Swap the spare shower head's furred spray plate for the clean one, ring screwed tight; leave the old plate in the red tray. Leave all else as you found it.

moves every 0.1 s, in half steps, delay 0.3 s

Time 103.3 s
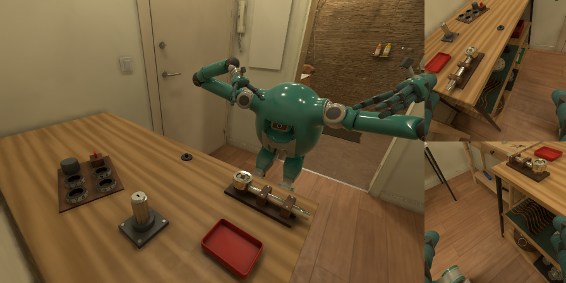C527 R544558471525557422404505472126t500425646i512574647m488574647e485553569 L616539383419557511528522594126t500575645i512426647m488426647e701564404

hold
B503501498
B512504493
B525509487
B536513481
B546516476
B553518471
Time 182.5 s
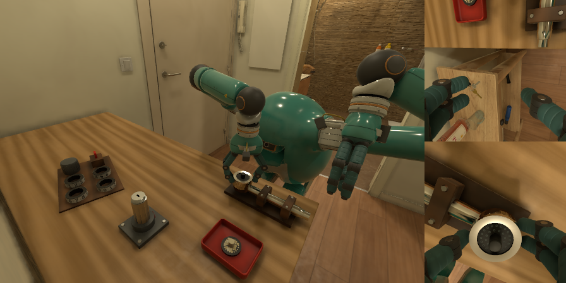C527 R527591367500600500401500511055t500463645i512533646m488536646e493528435 L567562324476590464564542564059t500538646i512462646m488462647e645544333

Ri500506500
Rt500498500
hold
R500494500t500492500i500508500m500509500
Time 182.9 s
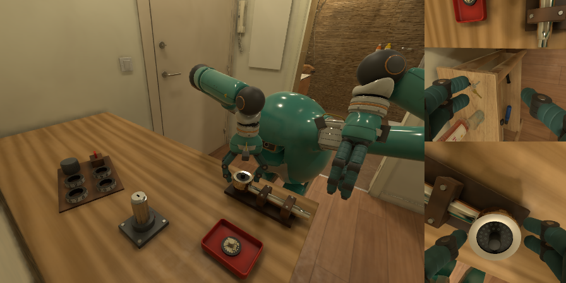C527 R526591368500600500401500512066t500458645i512541646m488542646e493528435 L567562324476590464564542564059t500538646i512462646m488462647e645544333

R500482500t500489500i500511500m500511500
R501470502m500510500
R501464502e500502500
R501460502493498500500e489504506
R500454503481500505500e477496523
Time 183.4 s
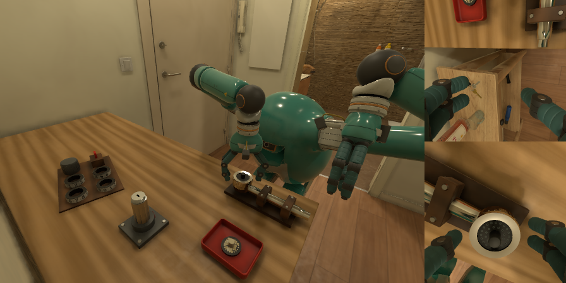C527 R526589368500600500401500512080t500451645i512548647m488548647e493528435 L567562324476590464564542564059t500538646i512462646m488462647e645544333

R499448506469500506500e471486538
R498448507465500507500e466488544
R491442512462500507500e462490549
R483438518462500507500e461490558
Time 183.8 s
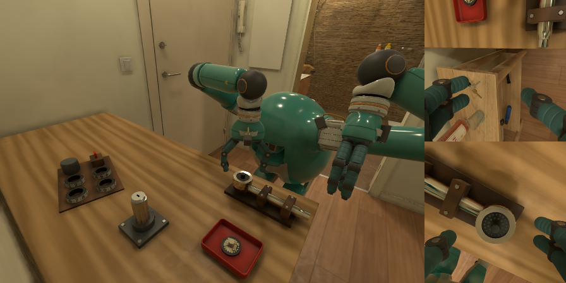C527 R527580368499600493401499512089t500446645i512553646m488553647e491527438 L567562324476590464564542564059t500538646i512462646m488462647e645544333

R467438533468500507500e455500563
R448444550476502508500e451504573
R431462561486502508500e454504581
R423482567499502508500e461506581
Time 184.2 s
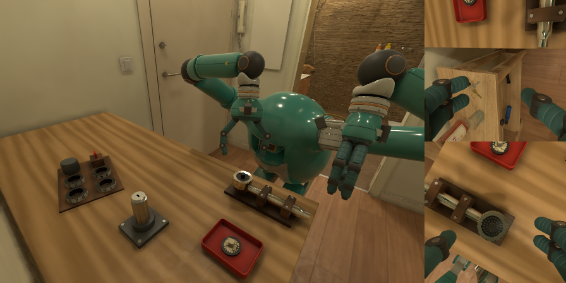C527 R525567369494594465401498512090t500446645i512553646m488553647e483524449 L567562324476590464564542564059t500538646i512462646m488462647e645544333

R420496569505502509500e467508576
R420500569507502510500
R421500568509504511500
R421500568509504511500
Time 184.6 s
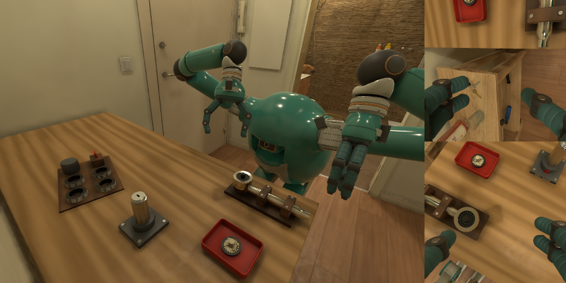C527 R510558382488588455401493513090t500446645i512553646m488553647e473526466 L567562324476590464564542564059t500538646i512462646m488462647e645544333

R420500569510504510500
R420502569513504510500e491512567
R421502568513504510500
R426500565510502510500
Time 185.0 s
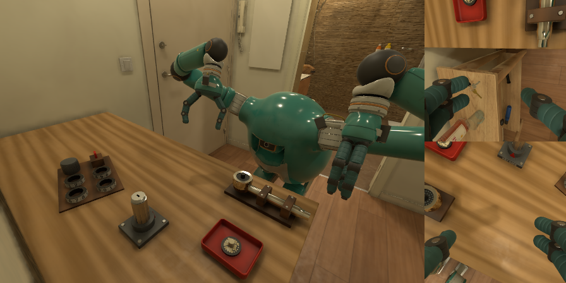C527 R492558397480589459402485515090t500446645i512553646m488553647e467529482 L567562324476590464564542564059t500538646i512462646m488462647e645544333

R438500553505502509500
R453500541500502507500
R471500525
R487500510
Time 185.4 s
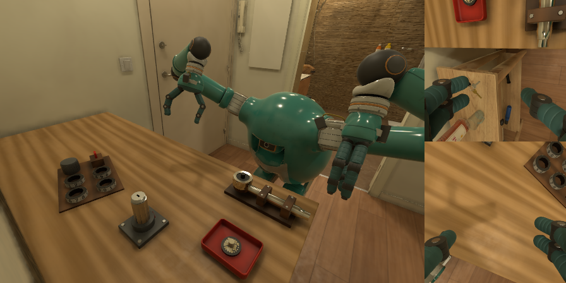C527 R475558413473590467404476515090t500446645i512553646m488553647e465533497 L567562324476590464564542564059t500538646i512462646m488462647e645544333

hold
hold
hold
hold
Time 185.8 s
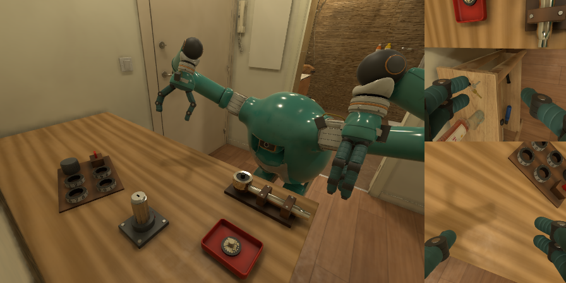C527 R467558419470590468405474516090t500446645i512553646m488553647e465535504 L567562324476590464564542564059t500538646i512462646m488462647e645544333

hold
hold
hold
hold
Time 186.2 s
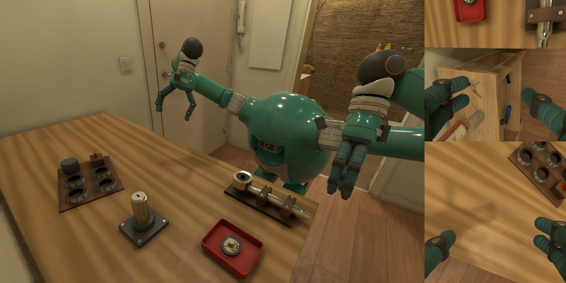C527 R467558419470590468405473516090t500446645i512553646m488553647e465535504 L567562324476590464564542564059t500538646i512462646m488462647e645544333

hold
hold
hold
